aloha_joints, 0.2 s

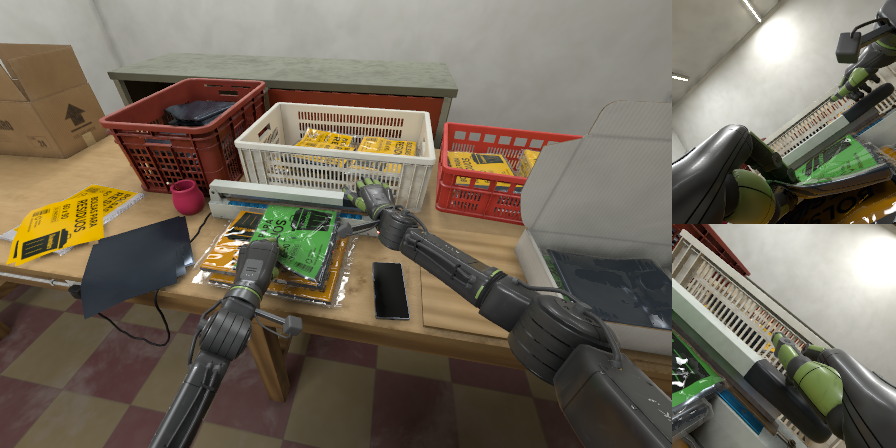R joints 66 5 -76 53 -1 -28 69, 732 48 874, 57 19 -80, 75 28 60, 0, tips 64 96 80, 23 80 105, 4 86 110, -13 79 106, -31 68 91. L joints -3 13 -7 119 -17 -29 28, 527 217 875, 78 2 -62, -62 -1 -78, 0, tips 13 -39 124, 24 -48 125, 6 -50 125, -10 -43 56, -22 -42 51. Torso joints 367. Base. Head 10 40. Camera 101 14 1345, 76 13 -64, 17 -99 0
[-0.059, 0.225, -0.121, 2.083, -0.299, -0.505, 0.480, 0.00, 0.013, -0.039, 0.124, 0.024, -0.048, 0.125, 0.006, -0.050, 0.125, -0.010, -0.043, 0.056, -0.022, -0.042, 0.051, 1.160, 0.088, -1.323, 0.918, -0.013, -0.492, 1.207, 0.00, 0.064, 0.096, 0.080, 0.023, 0.080, 0.105, 0.004, 0.086, 0.110, -0.013, 0.079, 0.106, -0.031, 0.068, 0.091, 0.367, 0.000, 0.000, 0.000, 0.173, 0.698]

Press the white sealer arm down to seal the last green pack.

[-0.055, 0.226, -0.121, 2.077, -0.297, -0.504, 0.480, 0.00, 0.016, -0.052, 0.120, 0.022, -0.042, 0.123, 0.005, -0.045, 0.122, -0.010, -0.044, 0.056, -0.021, -0.042, 0.052, 1.157, 0.071, -1.342, 0.876, 0.030, -0.470, 1.193, 0.00, 0.064, 0.096, 0.079, 0.023, 0.080, 0.105, 0.005, 0.079, 0.112, -0.012, 0.076, 0.107, -0.031, 0.068, 0.091, 0.366, 0.000, 0.000, 0.000, 0.173, 0.698]
